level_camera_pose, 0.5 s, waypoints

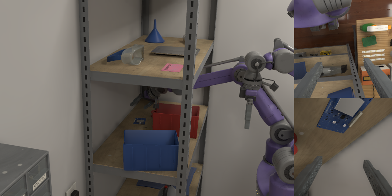R -30 725 1912, -53 69 50, -84 -35 -41, 80. L 404 537 1273, 0 100 0, -26 0 -96, 80. Camera 796, 1 33 94, 100 -2 0
R493681728447569550416465459080 L601634568500600500474500404080

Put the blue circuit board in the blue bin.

R492687725477585548403481487080
